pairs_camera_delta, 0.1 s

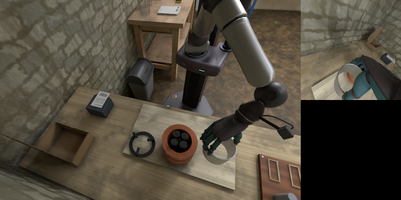R 263 174 536, 14 75 64, -97 22 -4, 93, tips 8 -8 123, 22 100 125, 3 101 125, -14 97 123, -28 108 99. Camera 1600, -10 -58 -81

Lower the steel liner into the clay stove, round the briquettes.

position x=-50 y=-32 z=-14 rotation rx=+0.1 ry=+0.0 rz=+0.0 grip=-15 thumb thumb_x=-1 thumb_y=+41 thumb_z=-1 index index_x=-1 index_y=-13 index_z=+2 middle middle_x=+1 middle_y=-21 middle_z=-1 ring ring_x=+2 ring_y=-18 ring_z=+1 little little_x=+0 little_y=+0 little_z=+0
